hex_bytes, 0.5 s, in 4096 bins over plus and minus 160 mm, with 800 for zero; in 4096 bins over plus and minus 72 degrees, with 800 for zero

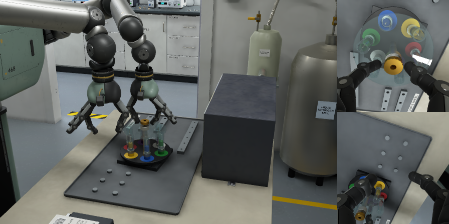R -176 464 992, 0 100 0, -99 0 -11, 49, tips 0 -34 144, 23 100 132, 0 32 146, -23 100 131. L -78 519 1179, 0 100 0, -99 0 15, 35, tips 0 27 145, 23 -102 129, 0 -26 146, -23 -95 136. Base. Camera 670, 0 38 92, 100 0 0

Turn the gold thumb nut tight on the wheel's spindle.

8008008008008008009C38008008008008008008008008008008008007FC8058017FB7FC890CE58007B68018008008008008488018007C97D6800800800
